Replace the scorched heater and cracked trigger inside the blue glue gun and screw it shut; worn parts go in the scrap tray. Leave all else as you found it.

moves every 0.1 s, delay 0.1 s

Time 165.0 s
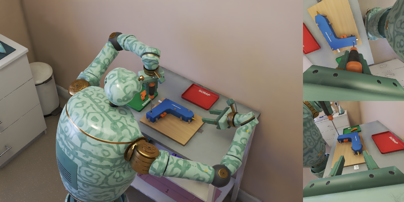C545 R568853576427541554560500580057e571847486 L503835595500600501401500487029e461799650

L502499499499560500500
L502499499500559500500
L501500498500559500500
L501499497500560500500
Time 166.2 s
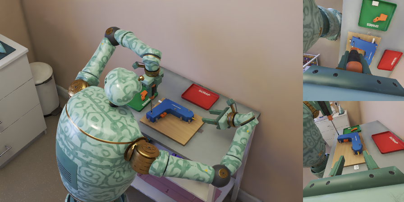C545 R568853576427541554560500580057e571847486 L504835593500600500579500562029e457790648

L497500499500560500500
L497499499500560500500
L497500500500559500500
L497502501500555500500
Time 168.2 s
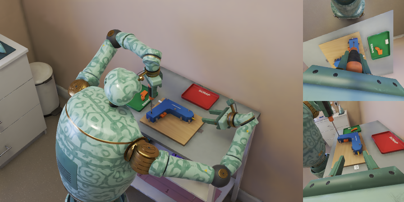C545 R567853576427541554560500580057e571847486 L504836595500600500442500582029e460796650

L498504502501439500500
L498504501501439500500e505513503
L498504501501439500500e506515503
L497504501500439500500
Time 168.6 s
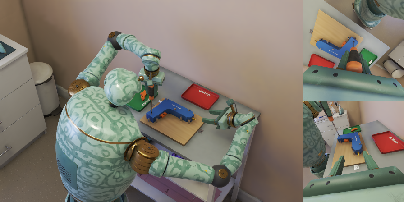C545 R567853576427541554560500580057e571847486 L503836595500600501400500510029e461800651

L497504501500438500500
L497504500500438500500
L498504499501439500500
L498504499501443500500
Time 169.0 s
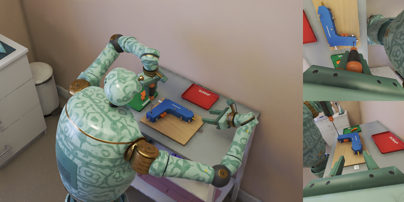C545 R567853576427541554560500580057e571847486 L502836595500600500429500430029e463805651

L499504499500463500500
L500504500500485500500
hold
hold
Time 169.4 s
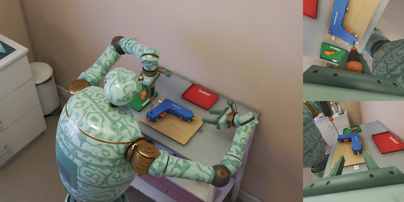C545 R567853576427541554560500580057e571847486 L502836595500600500454500411029e464806651

L500499501
L500494501500503500500
L500493501500523500500
L500496501501545500500
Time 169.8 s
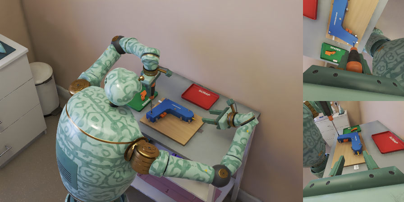C545 R568853576427541554560500580057e571847486 L502835595500600500443500418029e463805651

L501499501500557500500
L502499500500559500500
L502499500500560500500
L502499499500560500500
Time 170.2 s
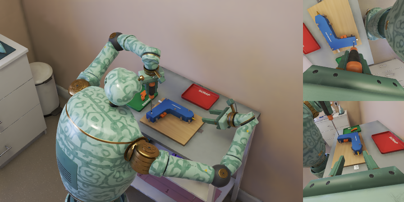C545 R568853576427541554560500580057e571847486 L503835595500600501401500487029e461799650

L502499499499560500500
L501499499499560500500e498495499
L501500498500560500500
L501499498500559499500
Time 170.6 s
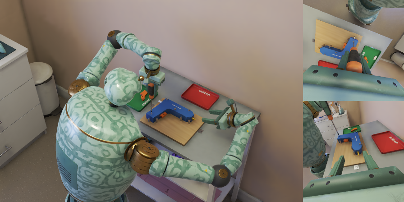C545 R567854576427541554560500580057e571848486 L504835595500600501426499568029e460796650

L500499497499559500500
L500499497499560500500
L500499497500560500500
L499499498500560500500
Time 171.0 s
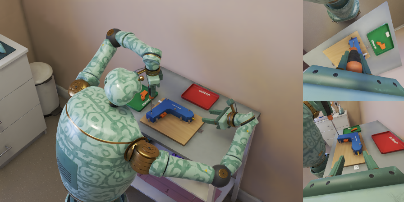C545 R568853576427541554560500580057e571847486 L505835594500600500503500600029e459793649

L498499498500560500500
L498500498499560500500
L497500498499560500500
L497499498500560500500
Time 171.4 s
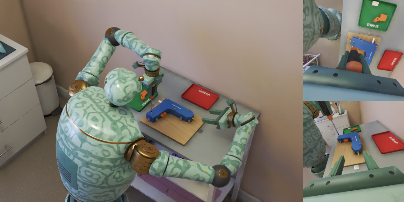C545 R568853576427541554560500580057e571847486 L504835593500600500579500562029e458791648

L497499499500560500500
L497500499500560500500
L497501500500559500500
L497502501500555500500
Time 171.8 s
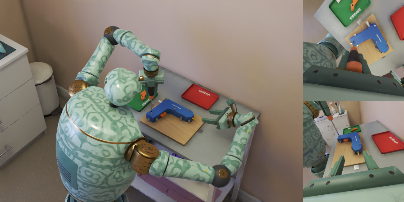C545 R568853576427541554560500580057e571847486 L503835593500600500598500481029e456789648

L498505500500536501500
L499507500500511501500
L500505500500479500500
L501504500501455500500
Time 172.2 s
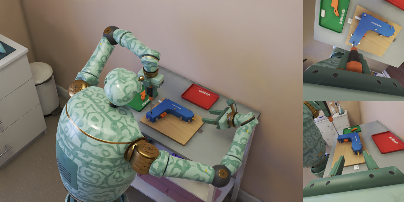C545 R567853576427541554560500580057e571847486 L503836593500600500592500462029e456790648

L502504500501443500500
L502504500501440501500
L502504501500440500500
L501504501500440500500
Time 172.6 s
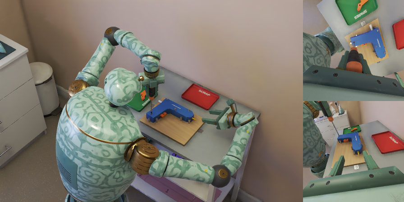C545 R567853576427541554560500580057e571848486 L504836593500600500591500542029e458791648

L501504502501440500500e505510503
L501504502501440501500
L501504502500440500500
L500504503500440500500
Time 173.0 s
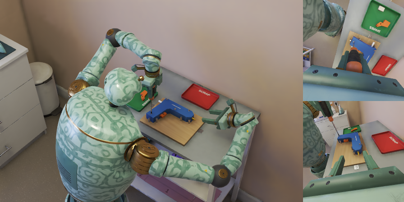C545 R567853576427541554560500580057e571847486 L504836593500600500529500596029e459794649

L500504503500440500500
L500504503501440501500
L499504502501440501500
L498504502501441500500
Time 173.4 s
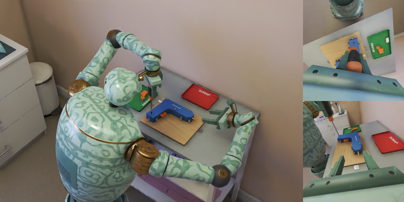C545 R567853576427541554560500580057e571847486 L504836594500600500447500585029e460796650

L498504502501441500500
L498504502500440500500
L498504502500440500500e504513503
L497504501500444500500e505515503
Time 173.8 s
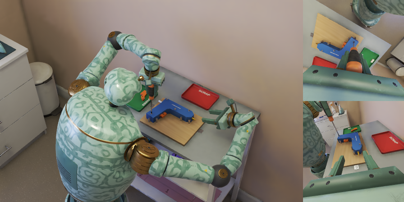C545 R567853576427541554560500580057e571847486 L504836595500600500401500517029e461800651

L498504500500463501500
hold
hold
L499504500500499500500
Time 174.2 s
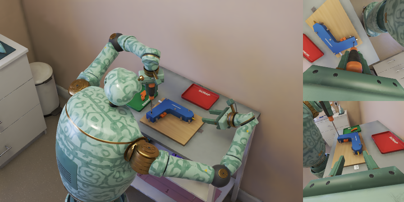C545 R567853576427541554560500580057e571847486 L503836595500600500401500486029e462802651

hold
hold
R498499500483508505512 L500500500
R496499499465517510500 L500496500
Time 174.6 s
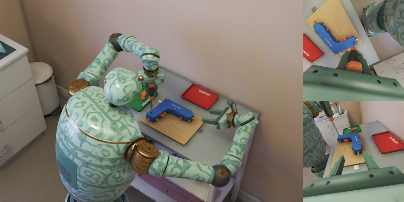C545 R567854576428543554562508578069e571846486 L503836595500600500401500485029e462802651

R496499498457524511500 L499492500
R496499497458526510500 L499488500
R496500497459529509500 L499484499
R495501497460531508500 L498480501
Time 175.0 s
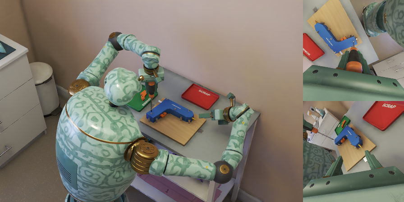C545 R566853575438564546578554530069e573839486 L503832595500600500401500485029e461799650

R495501497462533507500 L493480511499497499500
R495501497464535506500 L487483523496494497500
R495502497466537505500 L482488534493491495500
R495503497468539504500 L479492539492489494500
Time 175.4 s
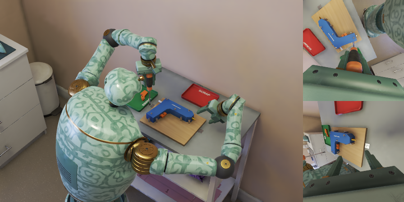C545 R564854574452580536570559460069e574833488 L499825604504600495403503477029e450798655

R496504497470541502500 L478494541491487495500
R496505497471542500500 L478495541490487495500
R497505497473543499500 L478495541490487496500
R497505497476544498500 L478496541490487496500
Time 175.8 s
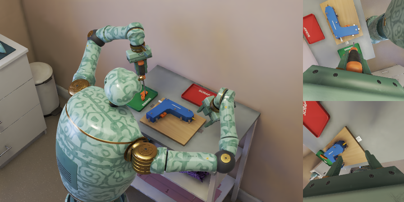C545 R563857573469592523527532409069e574829491 L490823621514597482409505459029e429806664

R498505496478545496500 L478497540490488496500
R498506496480546494500 L479497539490488496500
R499506497482547493500 L481497535490489497500
R498506497485546492500 L484498529492491498500
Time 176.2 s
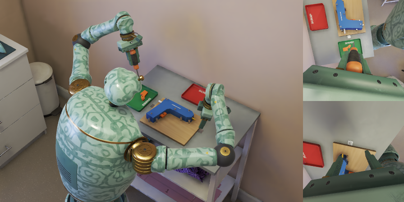C545 R562859571487599510464505407069e574825497 L481822638523593470418503443029e411813665

R498507497489540491500 L487499523495495499500
R497508497492531492500e499503512 L490499518497497500500
R497505498496517496500 L495499510
hold
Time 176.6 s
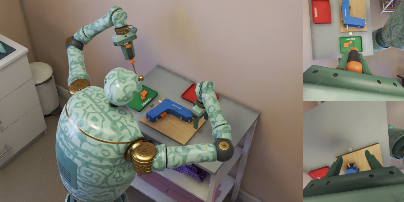C545 R561862571500600500427500431069e574826501 L477822646526591467421500439029e405815664

hold
R500499499500500500500
B500501501
B499508511
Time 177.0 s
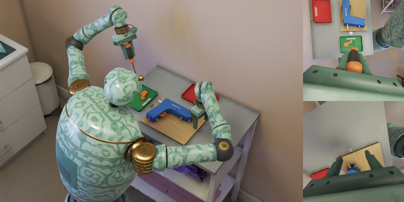C545 R561862571500600500427500432069e574825502 L477822646526591467421500439029e405815664

B497520529
R497499502 B494532546
L495500503 B493537554
B493536551
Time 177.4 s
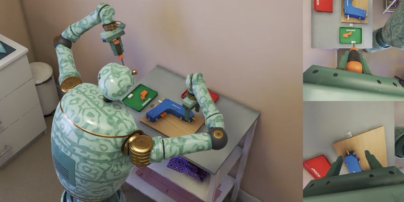C545 R545862593500600500435500424069e566826525 L453822658529591470429500430029e380815667

B495527538
B498513519
hold
hold
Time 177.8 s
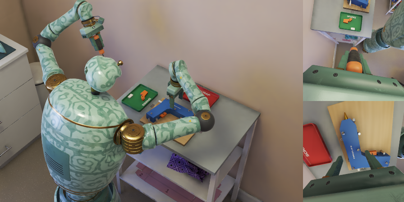C545 R535862606500600500441500419069e560825540 L438822664532591472434500425029e364815668

hold
hold
hold
hold
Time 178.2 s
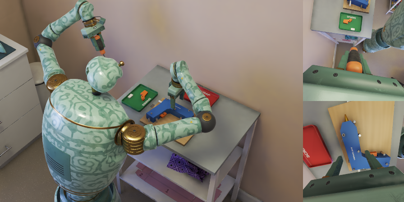C545 R535862605500600500441500420069e560826540 L439822664531591472434500425029e364815668

R499507499
R498514499500501500500
R499519499
R500519499
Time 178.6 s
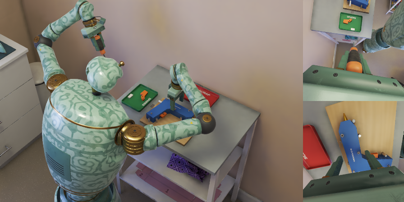C545 R535867605500600500440500420069e560829539 L439822664531591472434500425029e364815668

R500517499
R500513499
R500507499
hold
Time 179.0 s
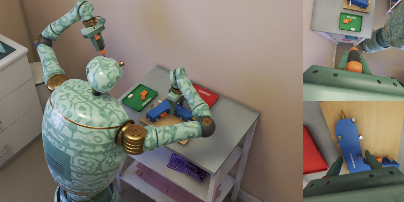C545 R535873605500600500440500420069e560832539 L439822664531591472434500425029e364815668

hold
R499499500500500500460
R499499500500500500460
R499500500500500500460
R500500499500500499490
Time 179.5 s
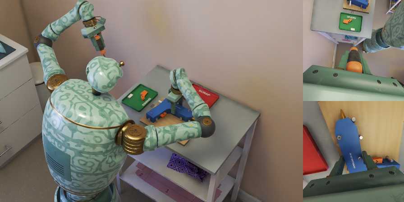C545 R535873605500600500440500420050e560832539 L439822664531591472434500425029e364815668

R500500499500500499490
R500500500500500500490
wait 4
R500495499
R500490499
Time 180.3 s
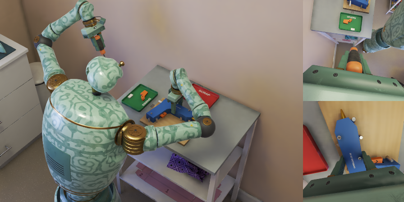C545 R535873605500600500440500420050e560832539 L439822664531591472434500425029e364815668

R500486500
R499485500
R499488501
hold
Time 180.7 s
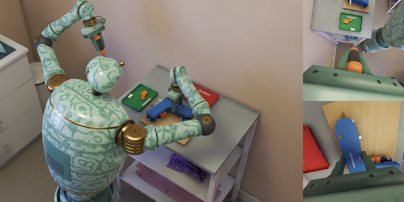C545 R535869605501600499440499420050e560829539 L439822664531591472434500425029e364815668

hold
hold
R499490502
R500484500
R502478490
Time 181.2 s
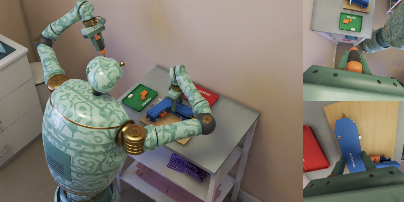C545 R535868605500600499441499419050e560828539 L439822664531591472434500425029e364815668

R504473477
R506476461
R507486450
R508504452499499500461
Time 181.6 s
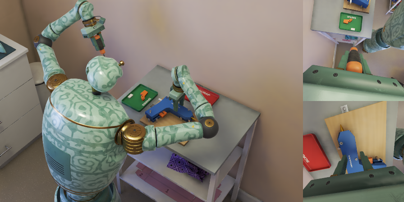C545 R537861591500600501439501420040e563826526 L439821663531591472434500425029e364815668

R506511466
R502507483
hold
hold
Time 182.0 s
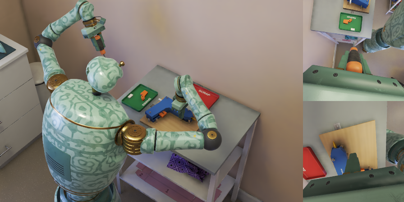C545 R539864583500600501440501420000e564827517 L439822664531591472434500425029e364815668

R496493515501501500540
R492486530503503500540
R489488539503503499540
R490496539503503499531
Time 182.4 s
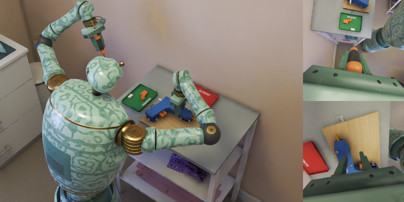C545 R536860593500600503438503422046e563826528 L439822664531591472434500425029e364815668

R492503532503503499500
R494506523
R497505512
hold
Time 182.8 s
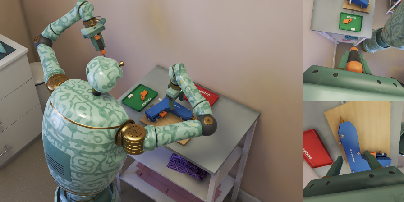C545 R534862604501600505436505424068e561827537 L439822664531591472434500425029e364815668

hold
R499499499
R499500500
R500507500501501500500
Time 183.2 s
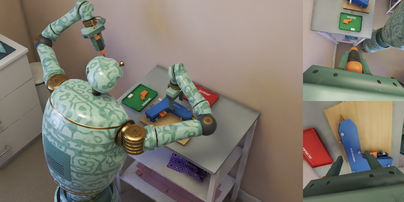C545 R533862604501600505436505424068e561827537 L439822664531591472434500425029e364815668

R500515499501501499500
R500518499
R500515500
R500508500
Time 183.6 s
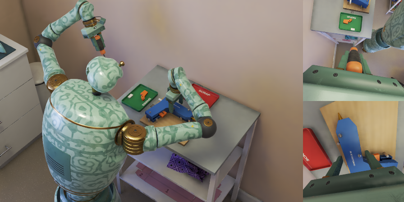C545 R534869604502600506435506424068e561831536 L439822664531591472434500425029e364815668

hold
hold
R500499499500500500460
R500499500500500500460
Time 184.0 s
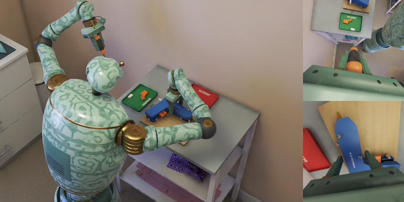C545 R534870604502600506435506424060e561832536 L439822664531591472434500425029e364815668

R500499500500500500460
R500499500500500500490
R500499500500500500490
R500499499500500500490
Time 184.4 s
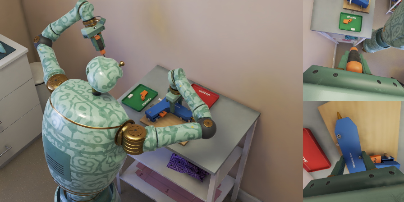C545 R534870604502600506435506424050e561832536 L439822664531591472434500425029e364815668

hold
hold
hold
hold
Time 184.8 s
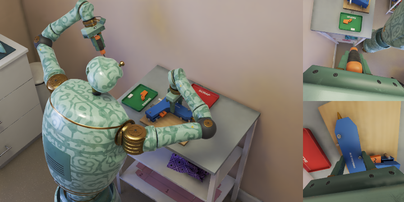C545 R534870604502600506435506424050e561832536 L439822664531591472434500425029e364815668

hold
R499496500
R499492500499500501500
R499488499497500501500
R499485498496501502500
